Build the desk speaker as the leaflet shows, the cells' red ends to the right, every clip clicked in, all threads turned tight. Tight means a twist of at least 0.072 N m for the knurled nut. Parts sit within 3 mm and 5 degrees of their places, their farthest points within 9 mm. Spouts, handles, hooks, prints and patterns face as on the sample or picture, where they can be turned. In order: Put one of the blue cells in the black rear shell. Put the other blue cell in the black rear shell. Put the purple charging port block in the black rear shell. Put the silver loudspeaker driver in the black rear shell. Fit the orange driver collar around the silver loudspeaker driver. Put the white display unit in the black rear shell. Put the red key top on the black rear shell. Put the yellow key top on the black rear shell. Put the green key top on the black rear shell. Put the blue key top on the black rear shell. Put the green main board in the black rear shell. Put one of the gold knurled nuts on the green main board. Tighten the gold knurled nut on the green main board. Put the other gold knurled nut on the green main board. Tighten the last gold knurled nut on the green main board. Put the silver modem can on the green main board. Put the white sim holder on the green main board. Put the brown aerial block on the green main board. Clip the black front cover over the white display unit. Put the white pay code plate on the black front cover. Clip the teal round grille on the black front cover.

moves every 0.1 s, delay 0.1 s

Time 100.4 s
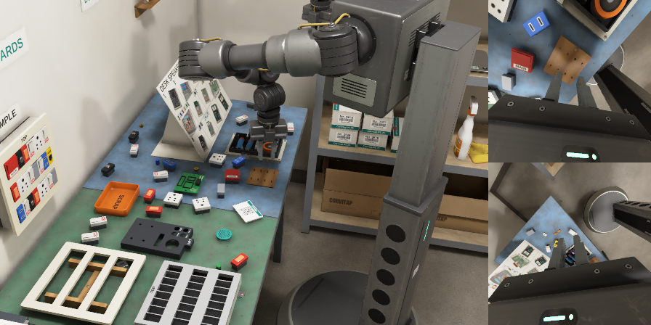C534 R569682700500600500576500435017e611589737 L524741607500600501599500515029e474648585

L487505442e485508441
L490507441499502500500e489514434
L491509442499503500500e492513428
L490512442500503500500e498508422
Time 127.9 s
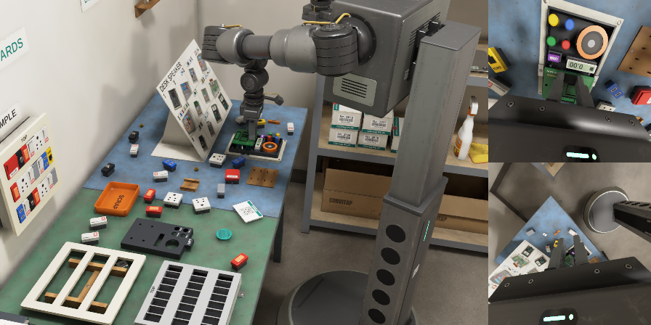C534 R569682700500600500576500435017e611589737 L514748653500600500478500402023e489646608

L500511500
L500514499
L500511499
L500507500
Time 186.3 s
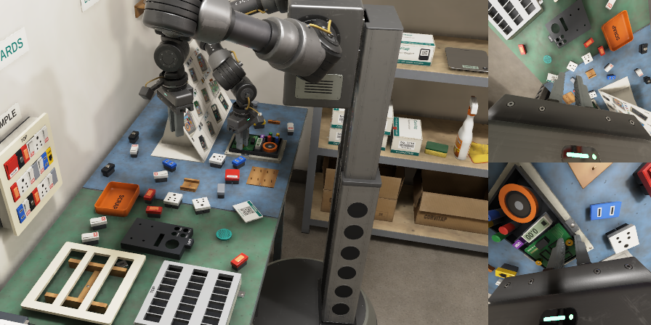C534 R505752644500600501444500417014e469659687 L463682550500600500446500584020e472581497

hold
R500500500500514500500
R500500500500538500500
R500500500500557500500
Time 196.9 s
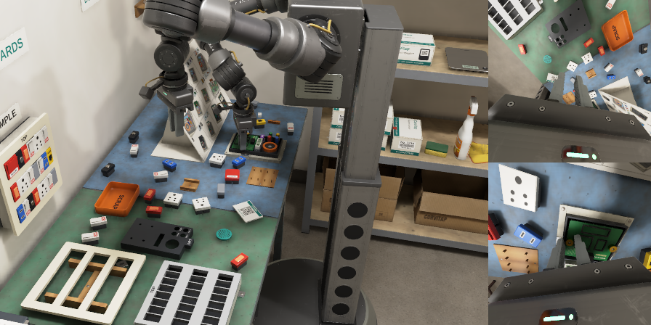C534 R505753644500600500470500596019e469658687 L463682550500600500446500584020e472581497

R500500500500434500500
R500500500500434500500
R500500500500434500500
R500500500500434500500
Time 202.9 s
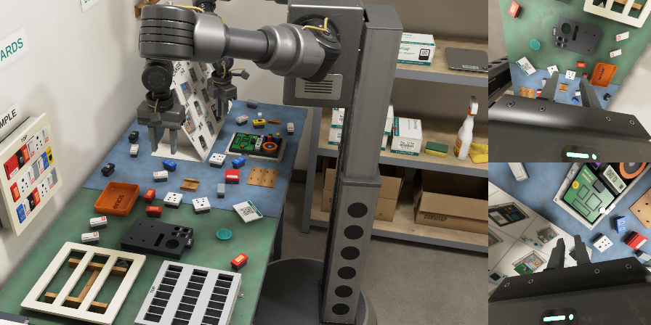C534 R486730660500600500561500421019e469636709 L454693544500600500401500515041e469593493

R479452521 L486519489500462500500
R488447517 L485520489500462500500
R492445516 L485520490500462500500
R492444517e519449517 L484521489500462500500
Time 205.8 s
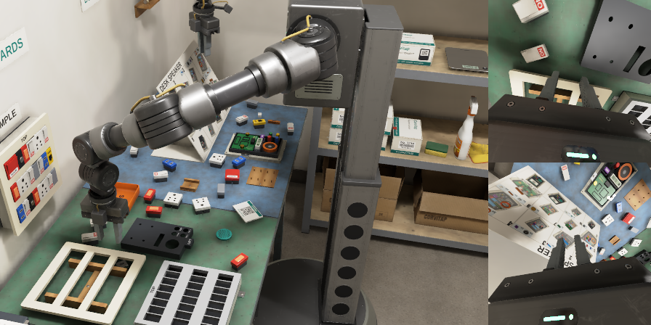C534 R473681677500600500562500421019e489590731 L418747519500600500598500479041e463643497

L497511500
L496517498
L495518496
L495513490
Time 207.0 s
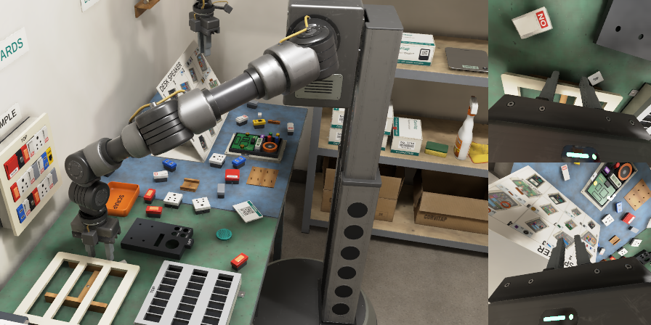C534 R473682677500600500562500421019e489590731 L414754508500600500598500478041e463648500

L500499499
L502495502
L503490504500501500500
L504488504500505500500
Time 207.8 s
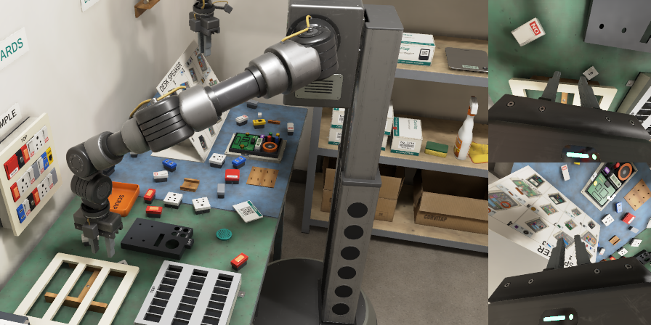C534 R473681677500600500562500421019e489590731 L416749509500600500593500464036e464644497

L511497499500519500500
L514498497500519500500
L515499496500520500500e504490489
L517500497500520500500
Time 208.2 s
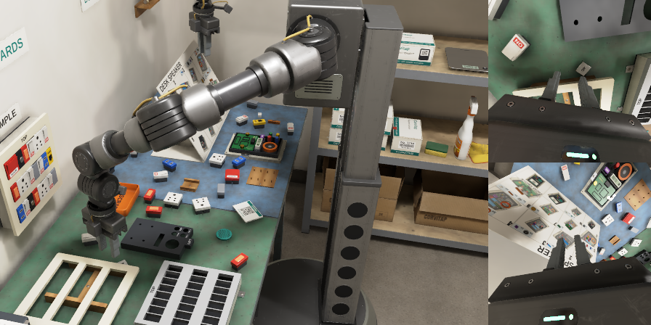C534 R473682677500600500562500421019e489590731 L421748508500600500581500441036e466641492

L517501498500519500500
L515501499500517500500
L513501500500515499500
L509501500500511499500
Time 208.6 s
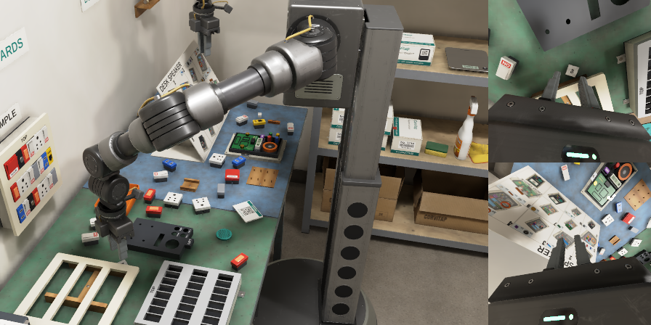C534 R473681677500600500562500421019e489590731 L427749508500600500563500422036e468638488

L505500500500507500500
L502500500
hold
hold
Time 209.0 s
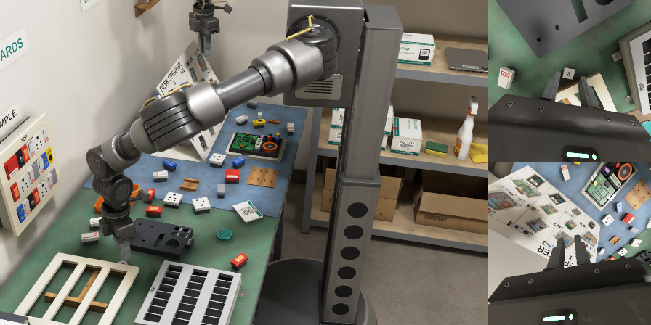C534 R473681677500600500562500421019e489590731 L429749508500600500556500417036e469637487

L503504502501500500493
L504508504
L504512503500501500500
L501514500
L499516498
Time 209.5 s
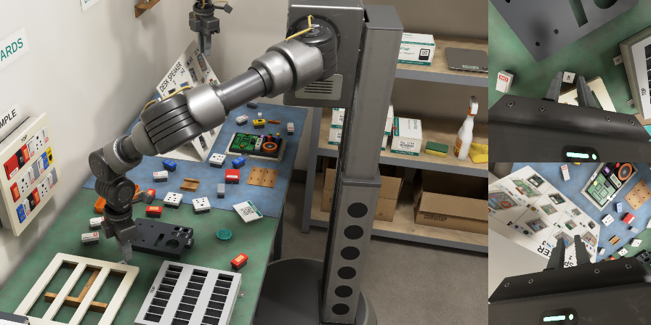C534 R473681676500600500562500421019e489590731 L430751509500600500556500417029e469639487

L497515498
L498513498
L498509499
L499505500
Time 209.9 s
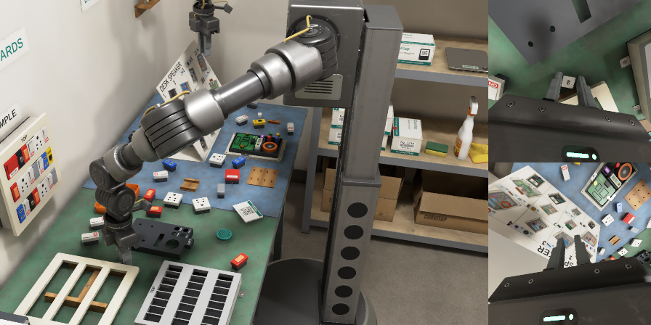C534 R473681677500600500562500421019e489590731 L429757508500600500555500417029e468643490

hold
hold
L500500499500500500471
hold
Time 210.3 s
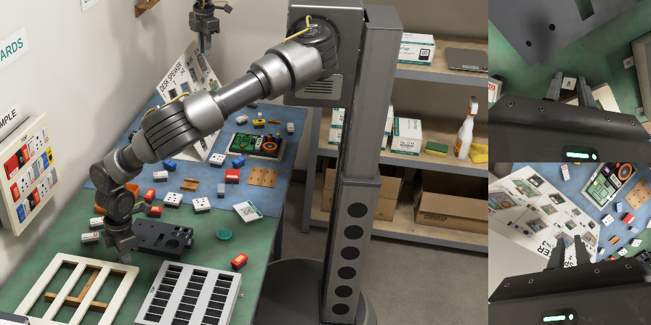C534 R473681677500600500562500421019e489590731 L429759508500600500555500417029e468644490

hold
hold
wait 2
L501494502
L501487503
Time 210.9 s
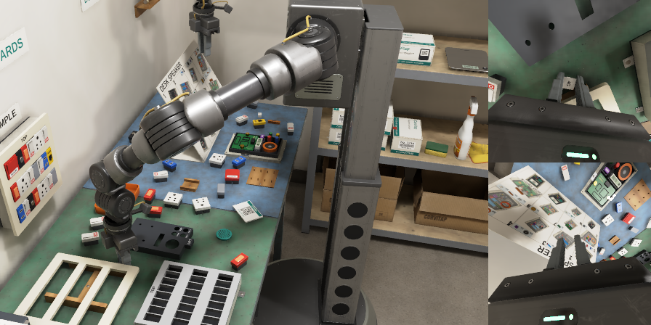C534 R473682677500600500562500421019e489590731 L429759508500600500555500417023e468644490

L501478504500501500500
L501473506500504500500
L502471510500510500500
L502474515500515499500
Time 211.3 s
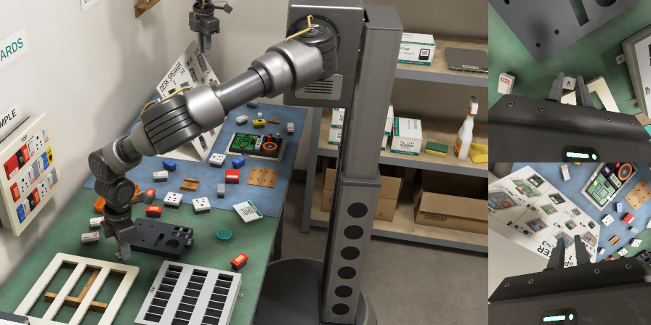C534 R473681676500600500562500421019e489590731 L429748510499600500550500413023e469637487

L502480522500519499500
L502486529500520500500e493492509
L502492537500520500500e490498515
L502497541500519500500
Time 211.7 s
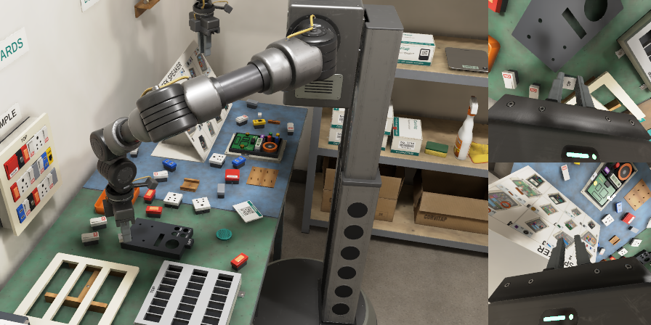C534 R473681677500600500562500421019e489590731 L430742519500600500529500404023e467633489

L503499545500520500500
L503499546500520500500
L503500546500520500500
L502500544500520500500
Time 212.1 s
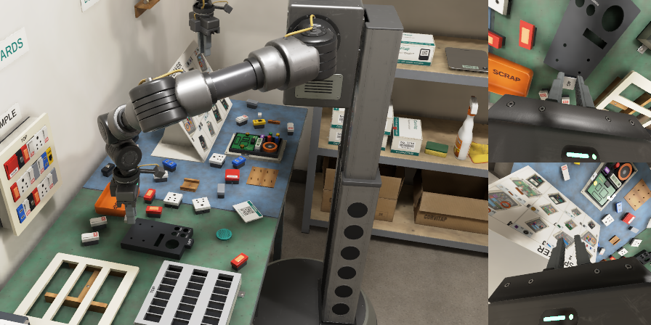C534 R473681676500600500562500421019e489590731 L431742537500600500502500400023e461633498

L502500543501520500500
L502500542501520500500
L502500538500519500500e489496532
L502500535500519500500
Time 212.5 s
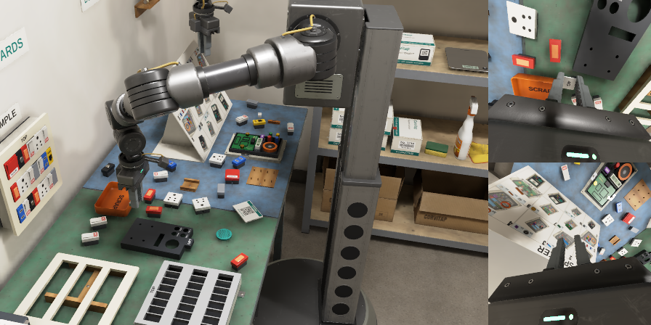C534 R473681677500600500562500421019e489590731 L432742553500600500475500403023e456634510

L502499533500520500500
L502500531500520500500
L502500530500520500500
L502500530500520500500e496504525
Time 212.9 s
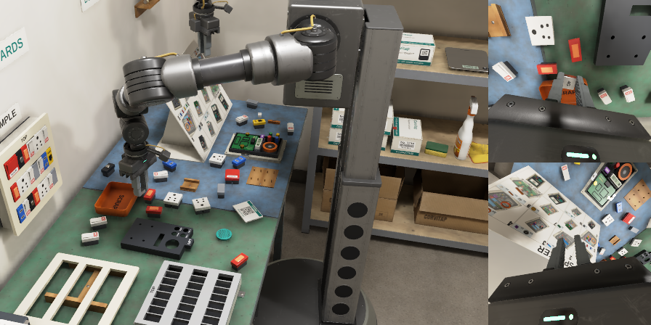C534 R473681677500600500562500421019e489590731 L432742568500600500447500415023e452633525

L501499527500517500500e498507520
L501500523500514500500
L501500515500510500500
L501501508500506500500
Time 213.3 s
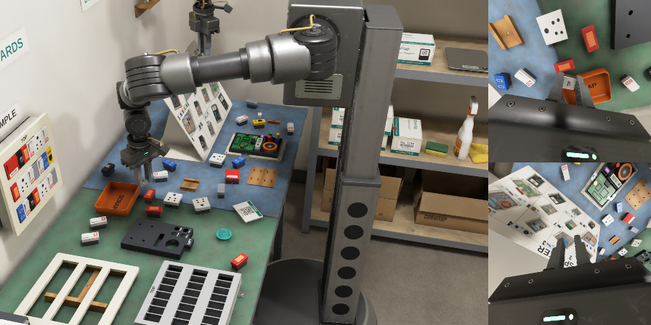C534 R473681677500600500562500421019e489590731 L433742577500600500432500427023e451635531

L500500503
hold
hold
B499500499
B493500493
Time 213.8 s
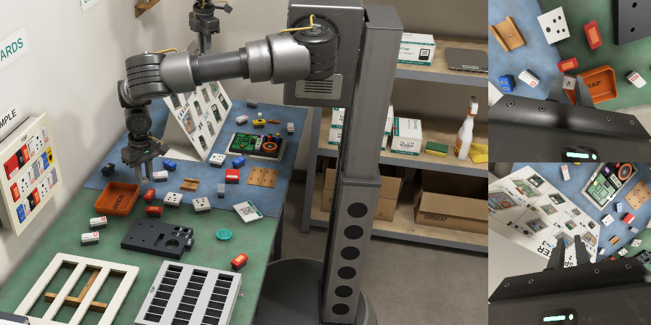C534 R473681676500600500562500421019e489590731 L433742578500600500429500429023e451635533

B482500482
B468501469
R507498502 L505496502 B456502457
B448502448
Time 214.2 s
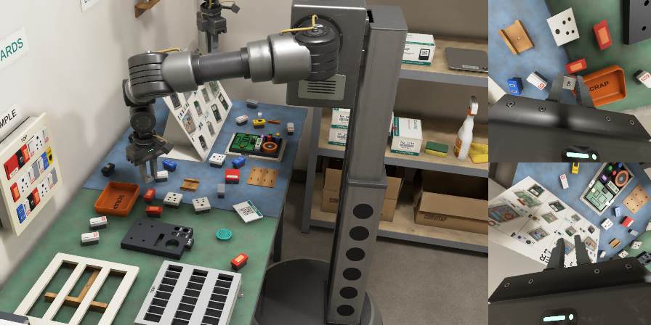C534 R482682680501600500558499418019e503590734 L437743584501600500426501433023e455635538

B442503443
B437504439
L500501499 B438503440
B442503445
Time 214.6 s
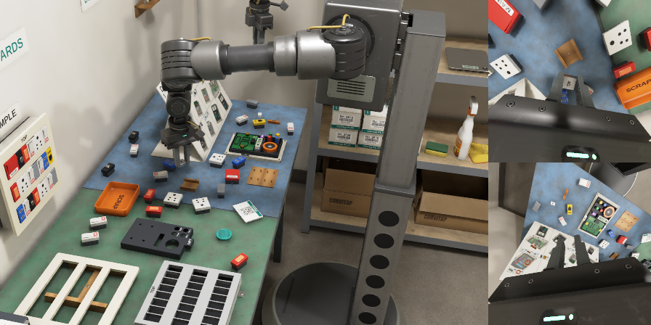C534 R529681691500600500541500409019e563590740 L465742605500600500414500448023e474635559

B447503449
B456502457
B467501470
R496501500 L497502499 B479501481
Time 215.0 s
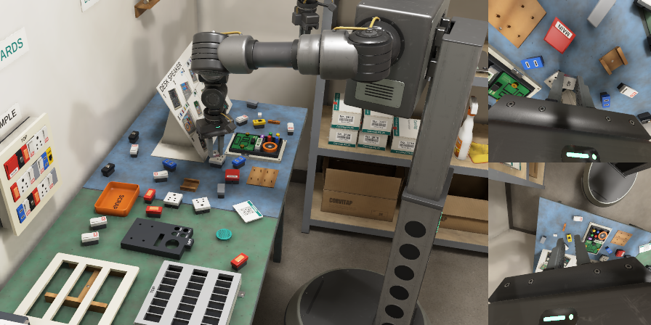C534 R560681692500600500528500404019e594590737 L486742616500600500408500460023e486635567

hold
R494501500 L495503499
L496502500
hold
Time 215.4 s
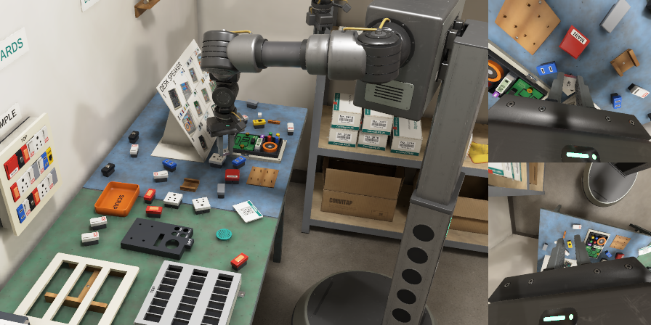C534 R567681692500600500525500403019e604590735 L491742617500600500407500463023e490635569

hold
hold
hold
hold
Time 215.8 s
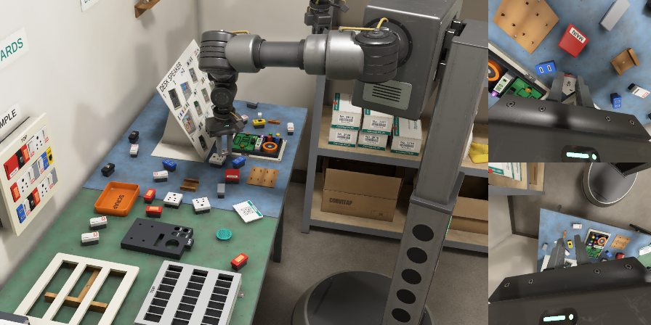C534 R567681692500600500525500403019e604590735 L491742617500600500407500463023e490635569

hold
hold
hold
R498504501 L504498505500503500500
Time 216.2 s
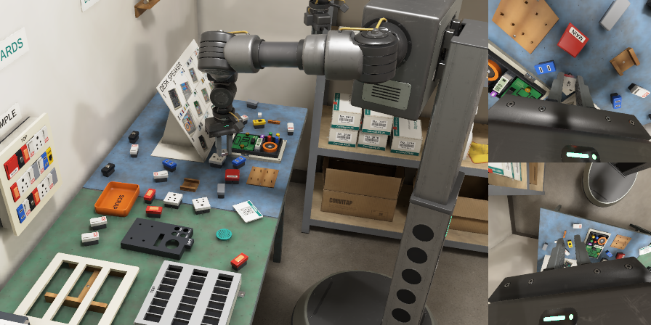C534 R567682692500600500525500403019e604590735 L491742617500600500407500463023e490635569

R493510503500502500517 L506498511500506500500
R484521507500503500500 L509498520500512500500
R477530511500505500500 L513498528500516500500
R472539513500506500500 L518496537500519500500
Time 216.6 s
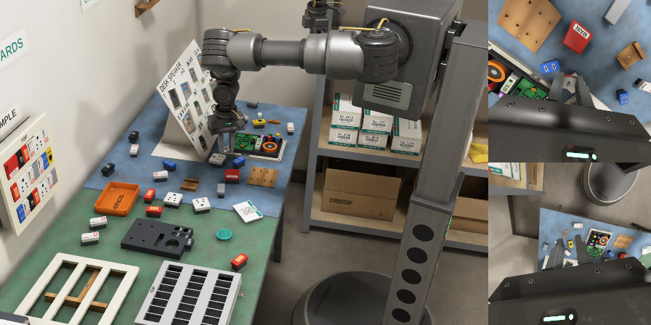C534 R564685693500600500523500403029e601593736 L493741621500600500404500471023e491634573

R470542514500506500500 L521495542500520500500
R469543514500506501500e478528494 L522495544500520500500
R468544515500506501500e478530493 L521496543500519500500
R467544514500505501500e479529492 L518503535501516500500
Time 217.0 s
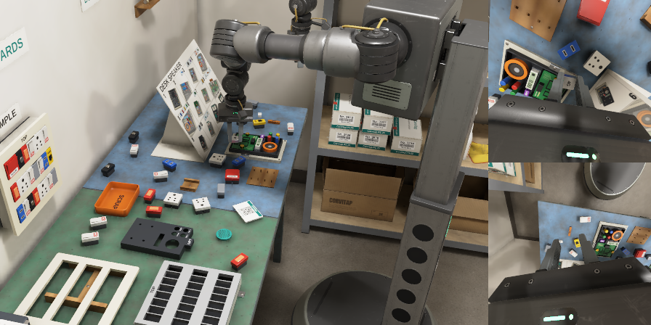C534 R553701698501600500515499401036e593605734 L500740637500600500400500497023e498634588

R467544514501504501500e478532490 L513511526501514500500
R467544514501504501500e479532489 L508520515501511500500
R467543514500505501500 L504521508500509500500
R467544514500505500500 L501518502e507519503
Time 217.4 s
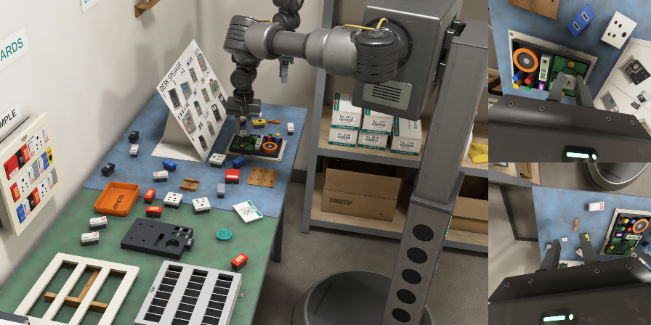C534 R540719704500600500509500400036e584617731 L506743648500600500402500517023e506637599

R468543513500505500500 L500510500
R470544513501505501500 L500505499
R474542511501505501500
R482535507500504501500
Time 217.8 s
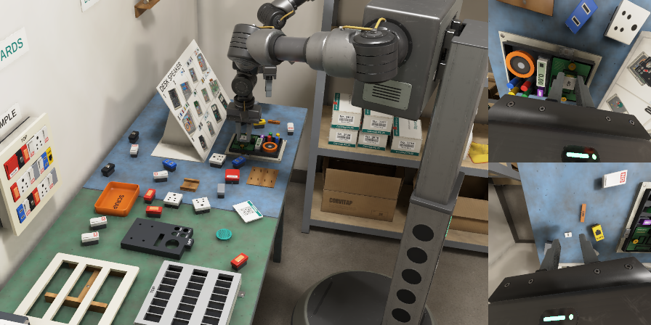C534 R528736709501600500502500400036e575631723 L506749649500600500402500521023e508642599

R489526504500503501500
R495516502500502501500
R498509501501502501500
R499504500
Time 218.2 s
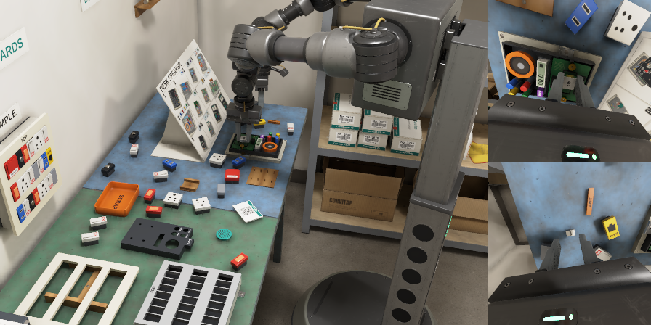C534 R522748712501600500498500400036e571641717 L506749649500600500402500521023e508642599

hold
hold
hold
L500505500
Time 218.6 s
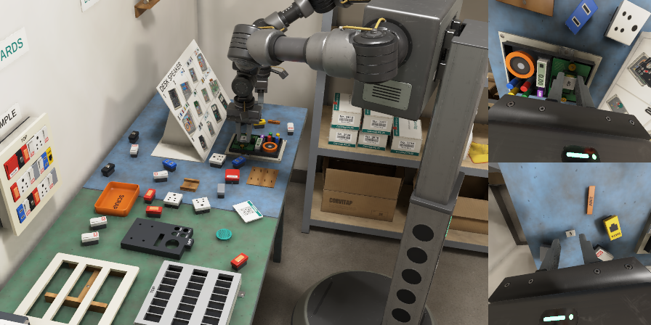C534 R522749712500600500497500400036e571642716 L506749649500600500402500521023e508642599

L500510500500501501500
L501513500
L501512501e505513501
L501511501e504514498
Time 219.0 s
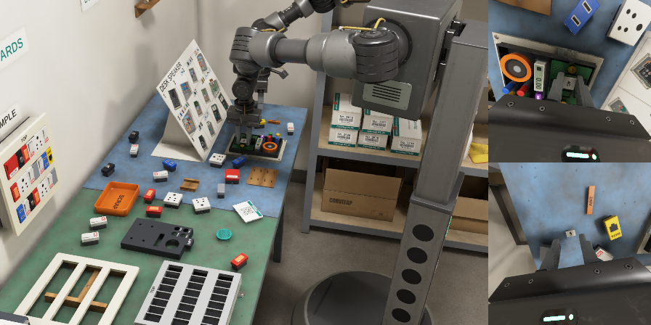C534 R522749712500600500496500400036e571642716 L506752649499600500402499522023e509644600

L500512500e503514497
hold
hold
hold
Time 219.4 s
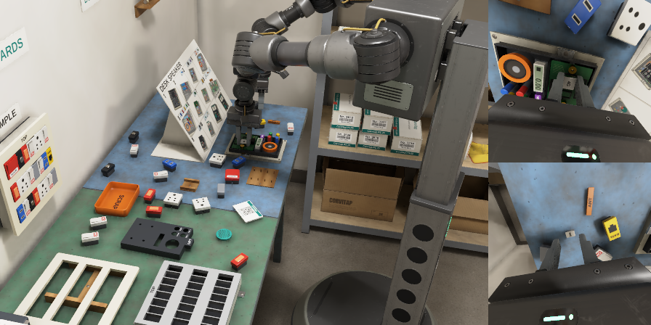C534 R523748711500600501497501400036e571642716 L506752649499600500402499522023e510647600

R498507500499501499494 L500506499
R498513499499502500500e497507495 L500502499500500499510
R499521499e495513492 L500501499500500499506
R499523500
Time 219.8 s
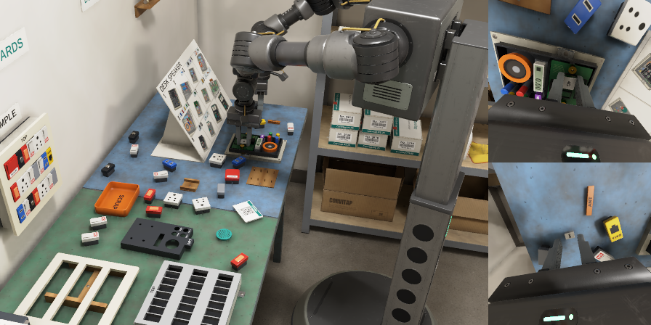C534 R522752711500600500495500400030e571643715 L506753649500600500402500522025e509647599

R500519499 L500500500
R500511499
R500505500
hold
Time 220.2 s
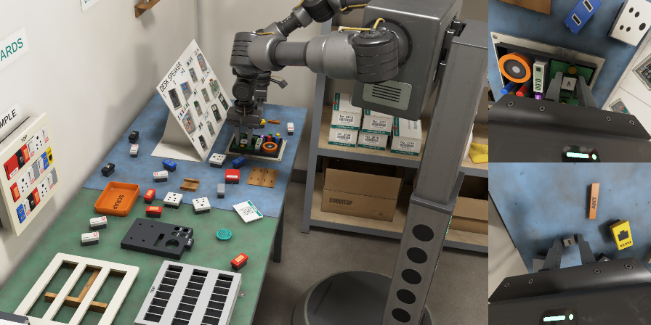C534 R522758711500600500495500400030e570648712 L506753649500600500402500522029e509647599

R500500500 L500500500
hold
R500500500500500500470
R500500500
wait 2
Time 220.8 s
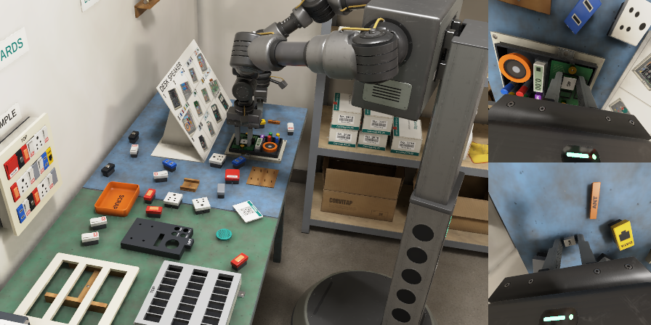C534 R522759711500600500495500400023e570649712 L506753649500600500402500522029e509647599

hold
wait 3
R500493500 L500493500
R500484499500499500500 L500485499
R499472498500493500500 L500472493
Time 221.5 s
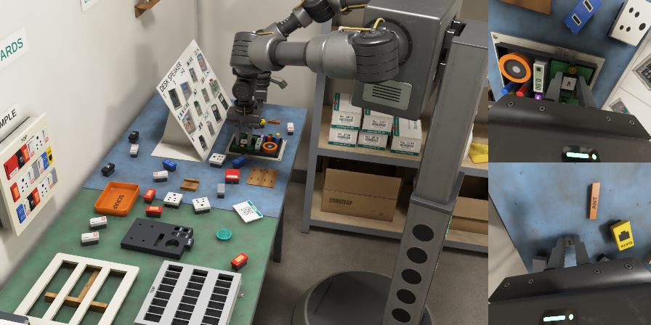C534 R522758711500600500495500400019e570648712 L506752649500600500402500522029e509646599

R500466495500486499500 L500462486
R498466488501481500500 L500456475
R496472481500480500500 L500455465
R493482474500479500500e490481492 L500458457
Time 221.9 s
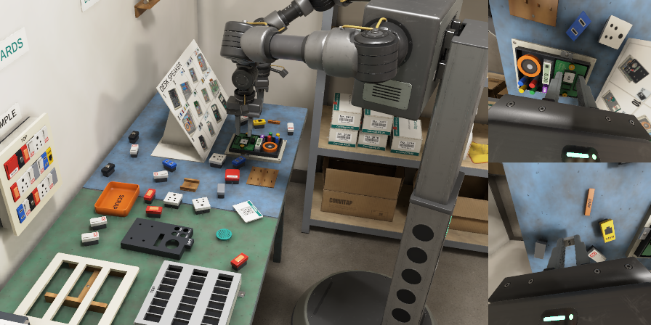C534 R521746709500600500511500401019e570639716 L506739644500600500402500522029e502636592

R491489468500479499500e485487484 L500460455
R491495464500479499500e483492480 L500462454
R491497464500479500500e484494480 L500461454
R491498464500479500500 L501462455
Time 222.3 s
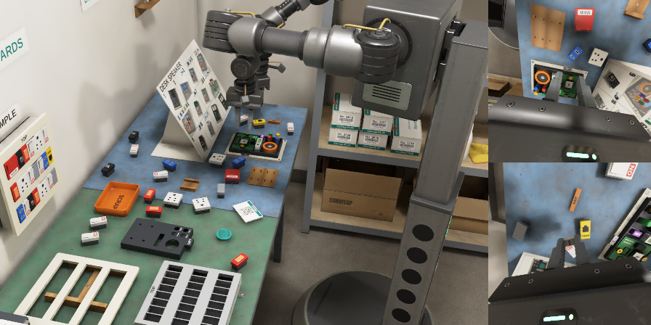C534 R518741697500600500538500408019e565633711 L506722627500600501402499522029e492623576

R491497463500478500500e486500479 L501461455
R490497463500478500500e489503480 L501461455
R490497463500478501500 L500461453
R490498463500479500500 L500462454
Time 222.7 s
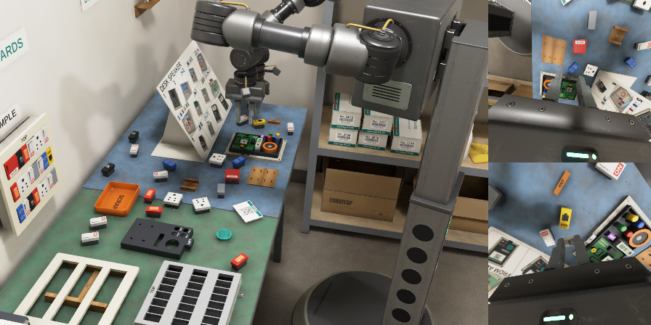C534 R515740683500600500564500423019e559632703 L507707609500600501402499522029e487611558

R491498463500479500500 L500462454
R491499465500479500500 L500463456e507463454
R492501468500479501500 L501465458e511461457
R493507473500479500500 L501470465e511470461
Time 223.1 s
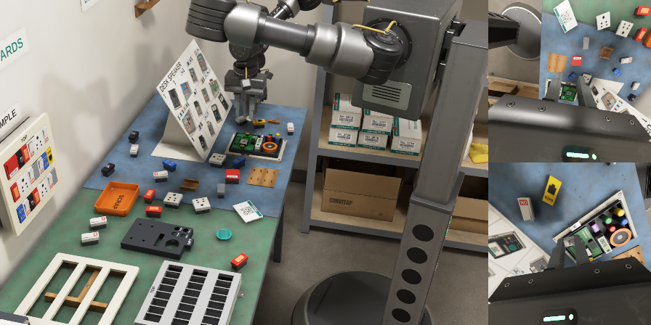C534 R511739668500600500583500445019e554632693 L506692592500600501402499522029e487599539

R495513479500480500500e494513480 L501478474e509483469
R497519487500482500500e497519485 L500486483
R498520493500485500500e500519490 L500492491
R499517498500490500500e502515494
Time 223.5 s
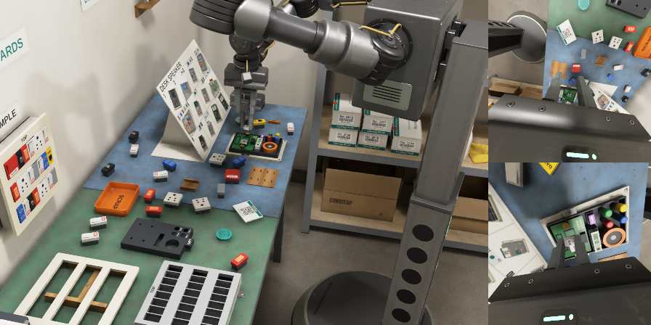C534 R509744659500600500595500470019e551636684 L507682580500600501402500522029e491590526

R500511500e503513499
hold
R500501500 L500500500
hold
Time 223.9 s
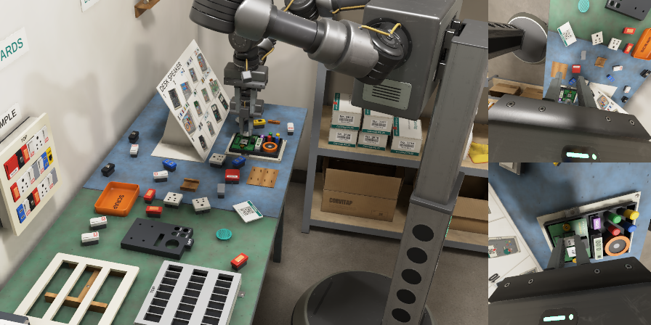C534 R509748659500600500598500479019e552641683 L507682579500600500402500522029e491589525

hold
hold
R501505501
R502510501
